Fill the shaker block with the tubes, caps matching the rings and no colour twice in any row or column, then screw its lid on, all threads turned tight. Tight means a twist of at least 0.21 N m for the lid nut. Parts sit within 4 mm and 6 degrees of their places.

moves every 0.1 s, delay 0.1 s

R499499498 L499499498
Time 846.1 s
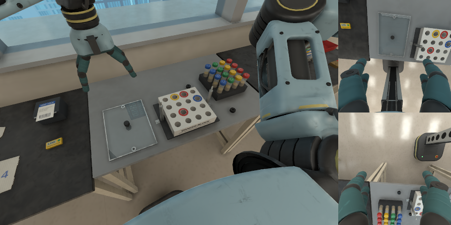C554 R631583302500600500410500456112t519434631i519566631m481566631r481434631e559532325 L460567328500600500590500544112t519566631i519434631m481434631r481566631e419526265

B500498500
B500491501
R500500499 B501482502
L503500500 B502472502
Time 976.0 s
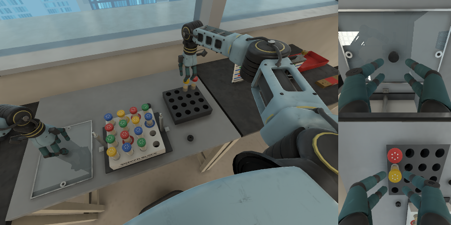C554 R528621395500600500532500405033t518476631i519524631m481524631r481476631e566557328 L389641307500600500470500595043t519529631i519470631m481470631r481530631e384555236

hold
hold
R501509499t500504500i500495500m500495500r500504500
R502518498
R502522498t500504500i500495500r500504500
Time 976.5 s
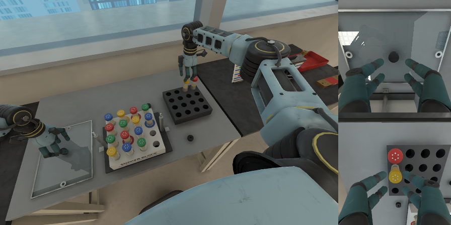C554 R528622395500600500532500405029t518477631i519523631m481522631r481477631e566558329 L389641307500600500470500595043t519529631i519470631m481470631r481530631e384555237

R501519498t500504500i500495500m500495500r500504500
R501511498t500504500i500495500m500495500r500504500
R500505498t500504500i500495500r500504500
R500501498t500504500i500495500m500495500r500504500
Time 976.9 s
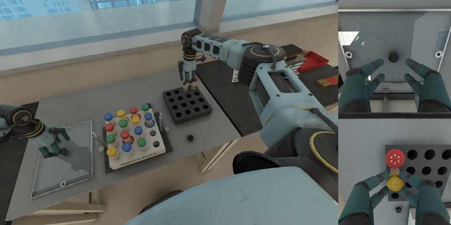C554 R528628395500600500532500405018t518482631i519517631m481517631r481482631e565560328 L389641307500600500470500595043t519529631i519470631m481470631r481530631e384555236

Rt500504500i500495500m500495500r500504500
Rt500504500i500495500r500504500
R501498499t500501500i500498500m500499500r500501500
R501489499t500505498i500491496m500492496r500508497
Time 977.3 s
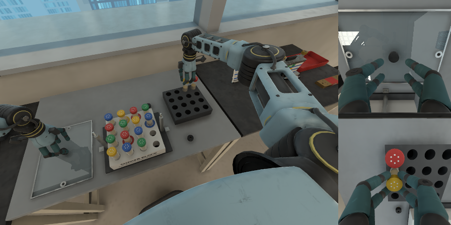C554 R528628395500600500532500405012t518485631i519514632m481514632r481484631e565561329 L389641307500600500470500595043t519529631i519470631m481470631r481530631e384555237

R500478498t500509496i500484493m500484493r500515494
R499461496t500512494i500480490m500481490r500519491
R496451490i500482491m500483492
R488452477r500517492
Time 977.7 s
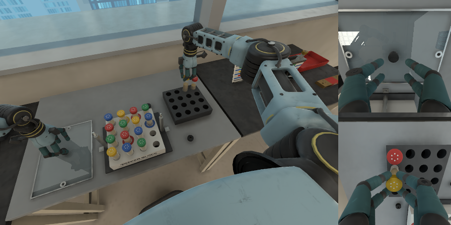C554 R528620395500600500532500405007t519487630i519511630m481511630r481487630e566558328 L389641307500600500470500595043t519529631i519470631m481470631r481530631e384555236

R480460463t500510496
R473469451e516485496
R469473445e514486495
R467476442e509486496
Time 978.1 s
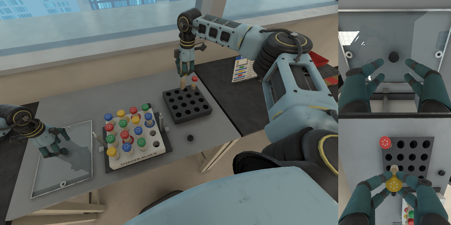C554 R521607384500600501532501405006t519488629i519510630m481511630r481487630e572552327 L389641307500600500470500595043t519529631i519470631m481470631r481530631e384554237

R467476442e503488498
R467477442
R467477441
R467477441
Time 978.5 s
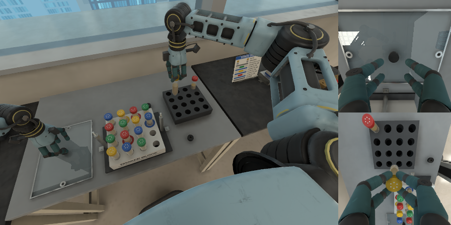C554 R509599365500600501532501405006t520489629i519510630m481511630r481487630e576547325 L389640307500600500470500595043t519529631i519470631m481470631r481530631e384554237

R467477441
R466478441
R466480441
R466485441
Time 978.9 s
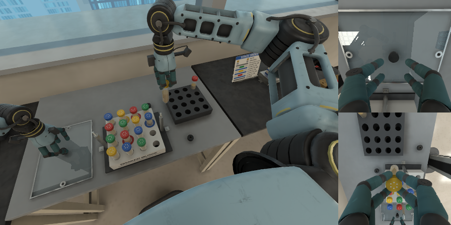C554 R498591346500600501532501405006t520489629i519510630m481511630r481487630e573544326 L389640307500600500470500595043t519529631i519470631m481470631r481530631e384554237

R468492443
R473509452
R479527462
R485545473e485514505
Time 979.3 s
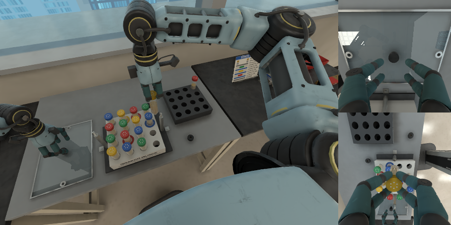C554 R488590329500600501532501405006t520489629i519510630m481511630r481487630e565541328 L390640307500600500470500595043t519529631i519470631m481470631r481530631e384554237

R490553481e486516504
R494549486
R496539489
R498523493
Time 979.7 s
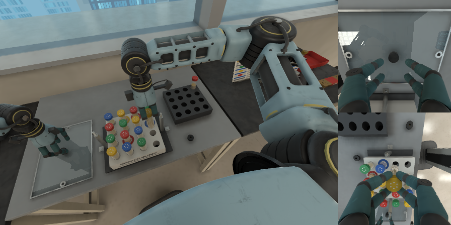C554 R484608322501600500532500405006t520489629i519510630m481511630r481487630e559547329 L390640307500600500470500595043t519529631i519470631m481470631r481530631e384554237

hold
hold
hold
hold
hold
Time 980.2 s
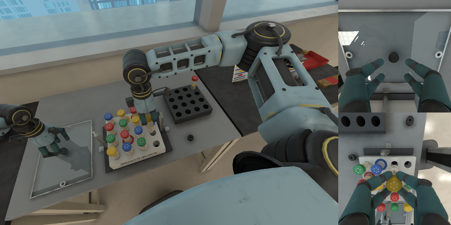C554 R483611322500600500532500405006t520489629i519510630m481511630r481487630e559548329 L389640307500600500470500595043t519529631i519470631m481470631r481530631e384554237

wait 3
R504501501
R507503502
R507507502
R505511500
R502517499
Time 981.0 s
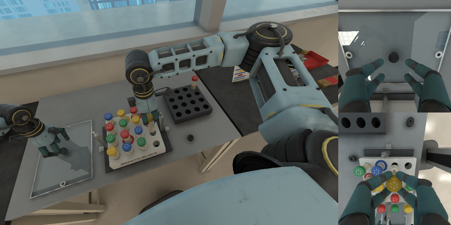C554 R485612323500600500532500405006t520489629i519510630m481511630r481487630e560549329 L390640307500600500470500595043t519529631i519470631m481470631r481530631e384554237

R501521499
R501527499
R501529499
R501528499
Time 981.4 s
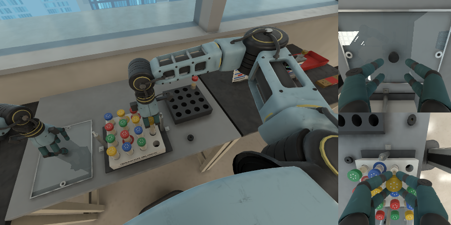C554 R485620323500600500532500405006t520489629i519510630m481511630r481487630e560553330 L390640307500600500470500595043t519529631i519470631m481470631r481530631e384554237

R501523499
R501515499
hold
hold
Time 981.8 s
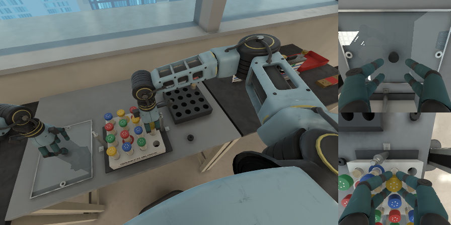C554 R485627323500600500532500405006t520489629i519510630m481511630r481487630e559555330 L390640307500600500470500595043t519529631i519470631m481470631r481530631e384554237

hold
hold
R501498499t499507497i500486493m500486494r500514494
R501495499t499499500i500497498m500497498r500504498
R501485500t499490501i500509500m500509500r500493500
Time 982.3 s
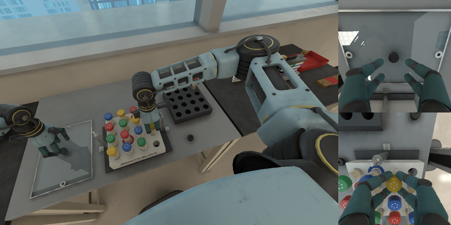C554 R485627323500600500532500405006t519488629i519510630m481511630r481487630e559556330 L390640307500600500470500595043t519529631i519470631m481470631r481530631e384554237

R502474501t499488502i500514501m500513501r500489501
R506462506t499488501i500515501m500514501r500489501
R511456514t500494501i500510501m500509501
R521466528t500498500i500504500m500504500r500497500
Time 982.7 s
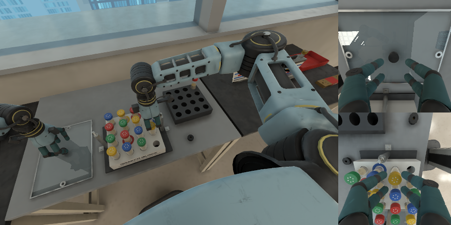C554 R486618324500600500532500405031t518476631i519523631m481523631r481477631e561553329 L390640307500600500470500595043t519529631i519470631m481470631r481530631e384554237

R531481542
R539496553i500499500m500499500e533500493
R542503558e531500492
R543506560
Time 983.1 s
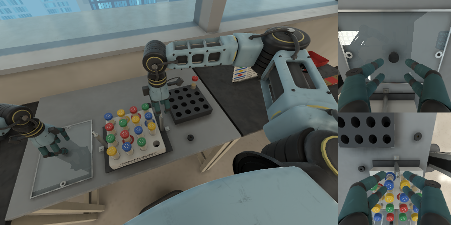C554 R496612338500600500532500405034t519475631i519525631m481525631r481475631e570550328 L389640307500600500470500595043t519529631i519470631m481470631r481530631e384554237

R543507559
R543507560
R543508559
R543508560
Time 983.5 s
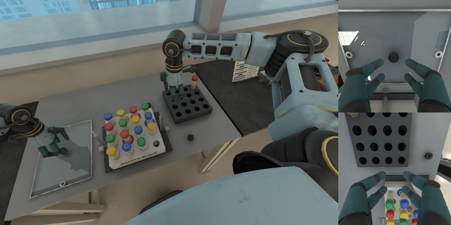C554 R510614357499600499532500405033t519475631i519524631m481524631r481475631e578551325 L389640307500600500470500595043t519529631i519470631m481470631r481530631e384554236

R543508559
R542508560
R542508559
R541508558
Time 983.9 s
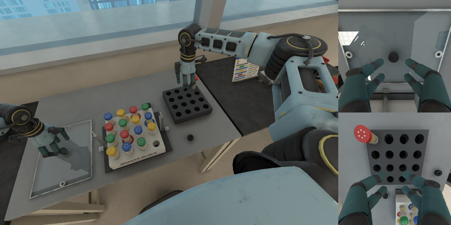C554 R524617377499600499532499405033t519475631i519524631m481524631r481475631e580553324 L389640307500600500470500595043t519529631i519470631m481470631r481530631e384554236

R540507556
R533506547
R525504536
R515503521
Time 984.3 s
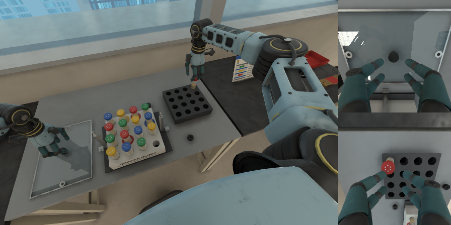C554 R537619395499600499532499405033t519475631i519524631m481524631r481475631e573555327 L389640307500600500470500595043t519529631i519470631m481470631r481530631e384554236

hold
hold
R500499499501500499500
hold
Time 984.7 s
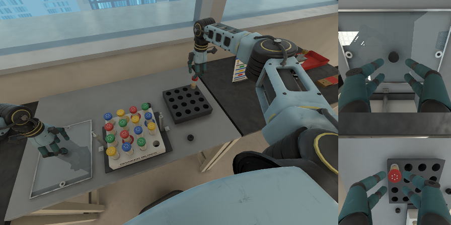C554 R540620399500600500532500405033t519475631i519524631m481524631r481475631e569557328 L389640307500600500470500595043t519529631i519470631m481470631r481530631e384554236

hold
R501509499t500505500i500495500m500496500r500504500
R502518499
R502522498t500505500i500495500m500496500r500504500
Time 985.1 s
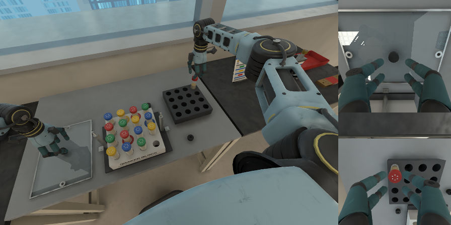C554 R540621399500600500532500405029t519477631i519523631m481523631r481477631e568557328 L389640307500600500470500595043t519529631i519470631m481470631r481530631e384554236

R501518498t500505500i500495500m500496500r500504500
R500511498t500505500i500495500m500496500r500504500
R500505498t500505500i500495500m500496500r500504500
Rt500505500i500495500m500496500r500504500
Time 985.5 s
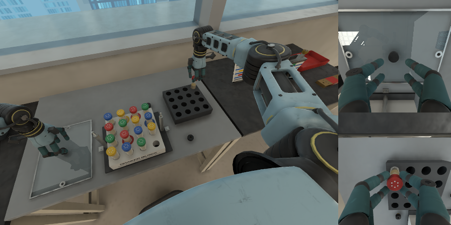C554 R540627399500600500532500405016t519484631i519516631m481517631r481482631e567560328 L389640307500600500470500595043t519529631i519470631m481470631r481530631e384554236

Rt500505500i500495500m500496500r500504500
R500500499t500502500i500495500m500496500r500504500
R500498499t500499500i500501500m500501500r500504500
R500488499t500504499i500495498m500495499r500504499
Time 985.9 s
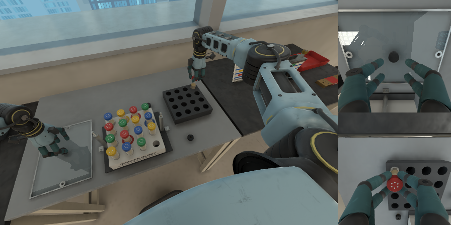C554 R540627399500600500532500405010t519487631i519513632m481515631r481484631e567560328 L389640307500600500470500595043t519529631i519470631m481470631r481530631e384554236

R500475498t500509496i500488494m500488495r500511495
R499459494t500510496i500485494m500485494r500513494e507480500
R495450488
R486453472
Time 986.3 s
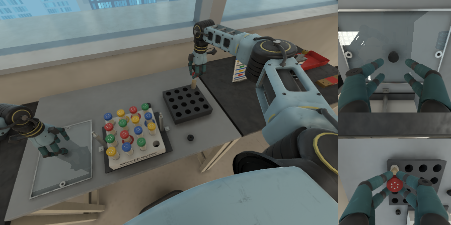C554 R540617398500600501532500405004t519490630i519511630m481514630r481486630e570555327 L389641307500600500470500595043t519529631i519470631m481470631r481530631e384555236

R477463457t500508497i500487494m500486494r500513494
R470472444t500509496i500485493m500484493r500515493
R467476439t500510495i500483492m500482492r500517492
R466478436
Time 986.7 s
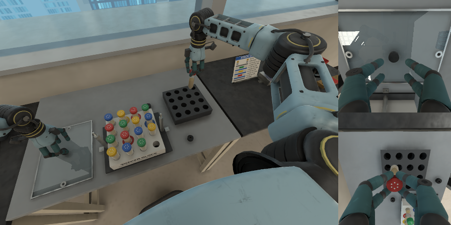C554 R532608386501600501532501405003t519491630i519510630m481513630r481486630e578551325 L389641307500600500470500595043t519529631i519470631m481470631r481530631e384555237

R466478436t499509496i500484492
R466479436e506491496
R466479436e501490498
R466479436e496489500
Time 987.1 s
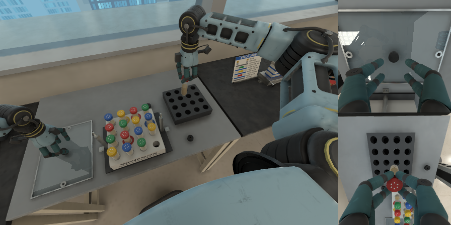C554 R521600365500600502532501405002t519491629i519510630m481513630r481486630e584549322 L389641307500600500470500595043t519529631i519470631m481470631r481530631e384555237

R466479436e492489502
R465479436
R465480436
R465484436
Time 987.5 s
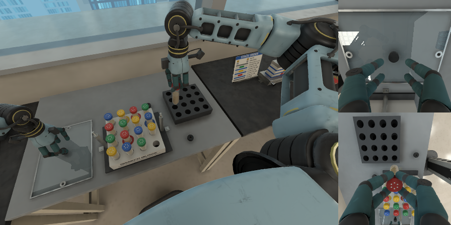C554 R509593345500600501532501405002t519491629i519510630m481513630r481486630e583544322 L389640307500600500470500595043t519529631i519470631m481470631r481530631e384554237

R466492437
R469510441
R471528446
R475543452e471509510
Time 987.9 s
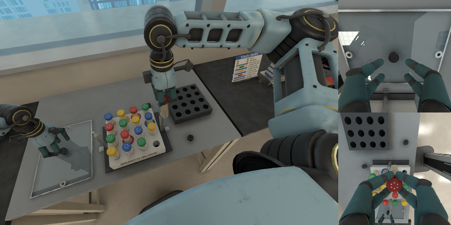C554 R498592325501600501532501405002t519491629i519510630m481513630r481486630e575541325 L389640307500600500470500595043t519529631i519470631m481470631r481530631e384554237

R477549457e468510509
R482544465e472510507
R487535473e477510505
R492521483e486508503
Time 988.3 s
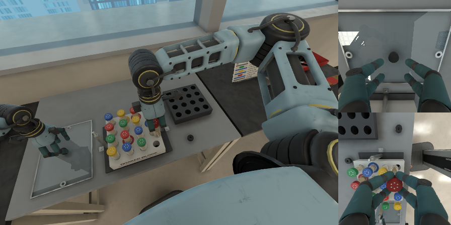C554 R490607312501600501532500405002t519491629i519510630m481513630r481486630e565544328 L390641307500600500470500595043t519529631i519470631m481470631r481530631e384555237

Re495506502
hold
Rt499505498i500490495m500489495r500511495
hold
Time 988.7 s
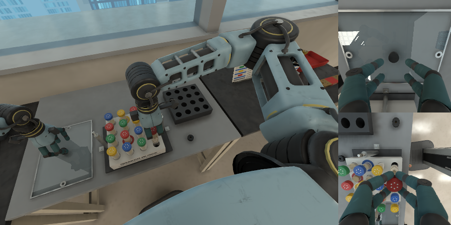C554 R488611309501600500532500405002t519491629i519510630m481513630r481486630e561546329 L389641307500600500470500595043t519529631i519470631m481470631r481530631e384554237

hold
R502509499
R503520499
R504532499
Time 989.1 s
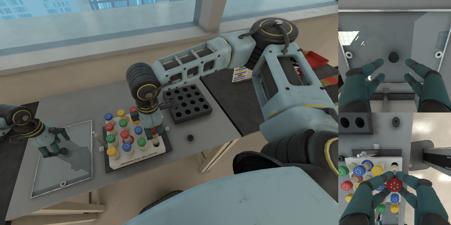C554 R489612309500600500532500405003t519491629i519510630m481513630r481486630e561546329 L390641307500600500470500595043t519529631i519470631m481470631r481530631e384554237

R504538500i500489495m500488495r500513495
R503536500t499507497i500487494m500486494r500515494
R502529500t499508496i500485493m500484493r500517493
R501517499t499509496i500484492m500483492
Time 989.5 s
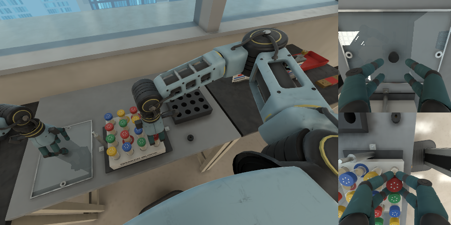C554 R489624309501600500532500405003t519491629i519510630m481513630r481486630e561552329 L389641307500600500470500595043t519529631i519470631m481470631r481530631e384555237

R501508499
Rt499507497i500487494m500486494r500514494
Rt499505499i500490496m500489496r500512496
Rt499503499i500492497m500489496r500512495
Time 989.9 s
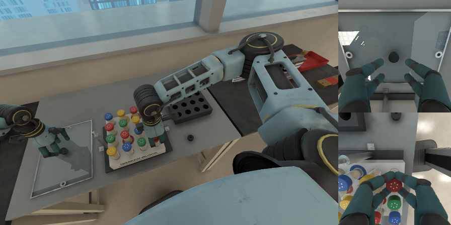C554 R489627309500600500532500405000t520493628i519507629m481512630r481486630e560554330 L389641307500600500470500595043t519529631i519470631m481470631r481530631e384555237

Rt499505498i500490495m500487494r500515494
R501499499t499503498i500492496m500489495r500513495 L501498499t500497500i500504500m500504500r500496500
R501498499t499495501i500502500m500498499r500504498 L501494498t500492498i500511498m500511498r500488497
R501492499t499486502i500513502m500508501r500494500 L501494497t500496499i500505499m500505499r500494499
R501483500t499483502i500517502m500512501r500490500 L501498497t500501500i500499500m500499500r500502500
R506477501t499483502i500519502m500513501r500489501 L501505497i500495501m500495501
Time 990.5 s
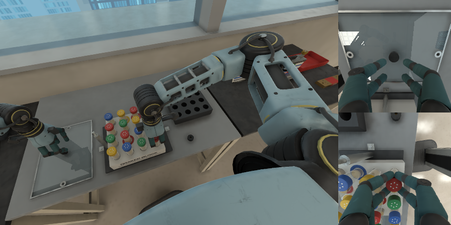C554 R489627309501600500532500405003t519489629i519509629m481514630r481485630e561554329 L390639307500600500470500595031t519524630i519477630m481477630r481522630e384554236

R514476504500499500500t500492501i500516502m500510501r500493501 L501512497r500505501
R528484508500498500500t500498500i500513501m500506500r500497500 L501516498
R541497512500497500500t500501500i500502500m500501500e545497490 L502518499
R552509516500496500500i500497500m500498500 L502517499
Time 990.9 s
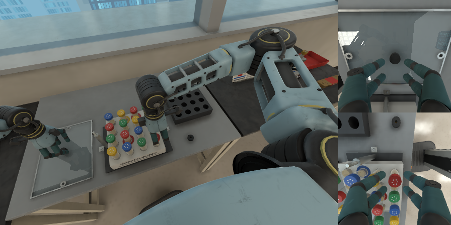C554 R495619311500600500533500406038t519474631i519529631m481528631r481475631e570551328 L390643306500600500470500595039t519527631i519472631m481472631r481528631e384556237

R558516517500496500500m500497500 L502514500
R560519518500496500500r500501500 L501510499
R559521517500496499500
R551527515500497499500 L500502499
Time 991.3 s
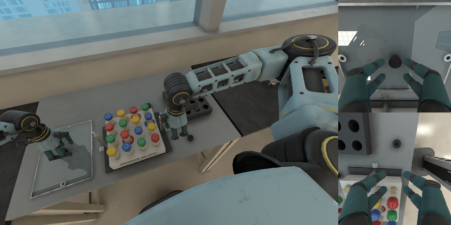C554 R513625317499600500537500407033t519475631i519525631m481525631r481475631e591554318 L390648306500600500470500595039t519527631i519472631m481472631r481528631e384558238

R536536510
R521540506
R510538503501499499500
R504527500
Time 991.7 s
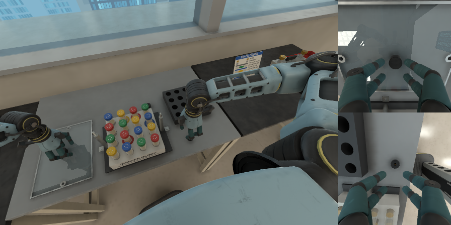C554 R524635320500600500539500408033t519475631i519525631m481525631r481476631e597557314 L389648307500600500470500595039t519527631i519472631m481472631r481528631e384558238

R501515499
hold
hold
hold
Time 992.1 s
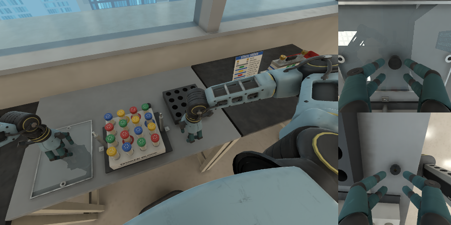C554 R526642320501600500540500408033t519475631i519525631m481525631r481476631e597559314 L390649306500600500470500595039t519527631i519472631m481472631r481528631e385558238

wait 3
R500499499
hold
hold
R503507500t500505500i500495500m500495500r500504500 L500500499t500495500i500505500m500505500r500495500
R507516501e501501500 L500501499
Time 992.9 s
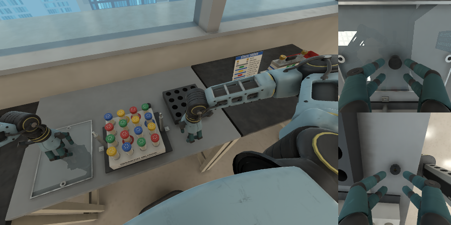C554 R525642320500600500540500408033t519475631i519525631m481525631r481476631e596559314 L390649306500600500470500595039t519527631i519472631m481472631r481528631e384558238

R508524501t500505500i500495500m500495500r500504500e498502502 L500502499r500495500
R507526501t500505500i500495500m500495500r500504500e497503503 Lt500495500i500504500m500504500r500495500
R504521500t500505500i500495500m500495500r500504500e496506503 Lt500495500i500504500m500504500r500495500
R502514500t500505500i500495500m500495500r500504500e497506502 Li500504500m500504500r500495500
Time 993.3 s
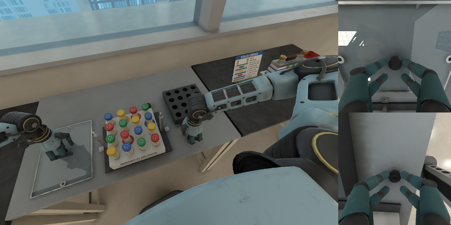C554 R528649321500600500540500408020t519482631i519519631m481519631r481481631e596560315 L389649306500600500470500595027t519521631i519478631m481478631r481522631e385558238

R501507499t500505500i500495500m500495500r500504500e498504501 Lt500501500i500504500m500504500r500495500
Rt500505500i500495500m500495500r500504500e497500502 Li500499500m500504500r500495500
Rt500505500i500495500m500495500r500504501 Li500499500m500504500r500495500
Rt500505500i500495500m500495500r500504501 Lm500504500r500495500
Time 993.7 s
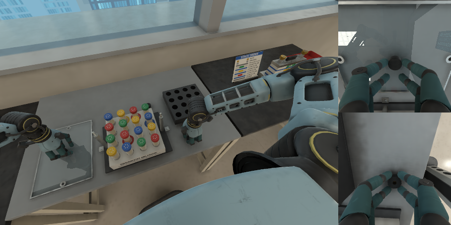C554 R528652321501600500540500408009t519488631i519513631m481513631r481485631e595561315 L389649306500600500470500595026t519522631i519480631m481482631r481516631e385558238

R500500499t500505500i500495500m500495500r500504500 L501500499m500504500r500495500
Rt500505500i500495500m500495500r500505500 Lm500504500r500495500
Rt500505500i500495500m500494500r500506500 Lm500504500r500495500
Ri500495500 Lm500498500r500495500
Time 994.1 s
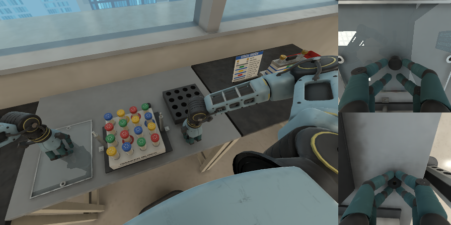C554 R528652321500600500540500408000t519492632i519509632m481509632r481489631e595561315 L390649306500600500470500595027t519522631i519479631m481487631r481510631e385558238

R501498500t500502499i500497499m500497499 L500500499r500495500
R501497500t500508497i500490496m500490496r500509496 Lt500494499i500508498m500507498r500493497
R501494500t500511495i500485493m500485493r500514493 Lt500483494i500525490m500525488r500478487
R500492499t499516492i500478488m500477488r500521488 L501498499t500473487i500538478m500538475r500468474
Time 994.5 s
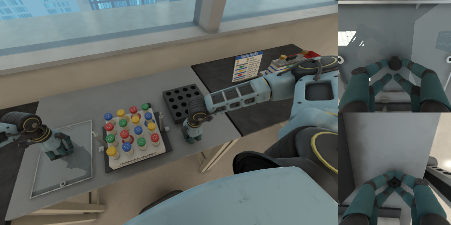C554 R528651321501600500540500408000t519494632i519508632m481507632r481492632e595561315 L389649306500600500470500595023t519520631i519481631m481489630r481504630e385558238

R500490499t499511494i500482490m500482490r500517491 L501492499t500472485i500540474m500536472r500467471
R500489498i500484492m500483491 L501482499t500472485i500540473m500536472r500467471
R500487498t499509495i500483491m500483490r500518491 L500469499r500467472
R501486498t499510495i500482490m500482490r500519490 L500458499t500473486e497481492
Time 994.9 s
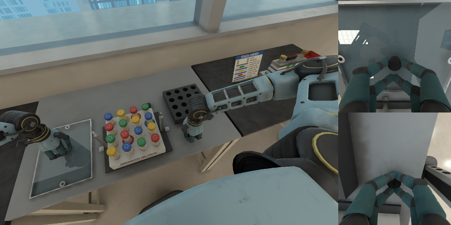C554 R528648321501600500540500408000t520498630i519505631m481504631r481493631e597560314 L390645306500600500470500595019t519518630i519482630m481492629r481502628e384557237

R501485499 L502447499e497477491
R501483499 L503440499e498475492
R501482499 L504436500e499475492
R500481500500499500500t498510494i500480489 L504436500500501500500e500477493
